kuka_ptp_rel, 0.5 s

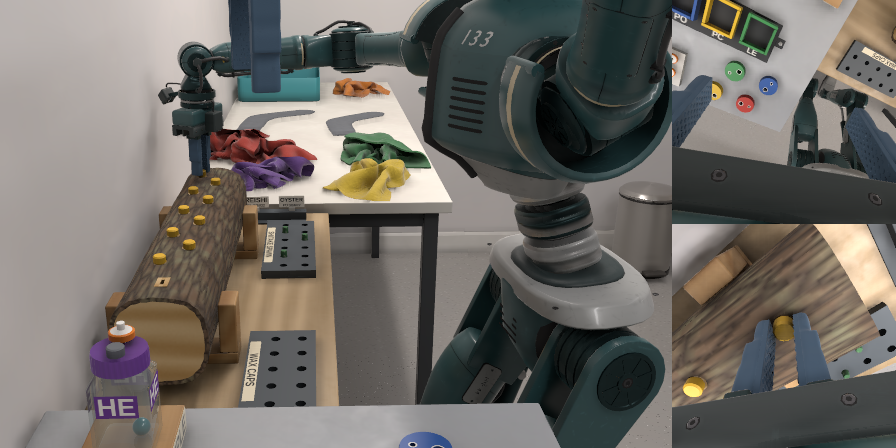R joints 69 72 -71 78 -96 88 -142, 460 -512 164, 1 0 -100, -54 -84 -1, 17. L joints 151 52 -126 87 -57 108 -148, 416 347 482, 0 0 -100, 6 -100 0, 110. Torso joints 422. Base. Camera 465 975 571, -17 -93 -34, -98 18 0

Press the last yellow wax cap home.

R: PTP_REL {A1 -0.13, A2 -0.01, A3 -0.03, A4 -0.04, A5 0.01, A6 -0.14, A7 -0.02}
R: GRIP(31.7)
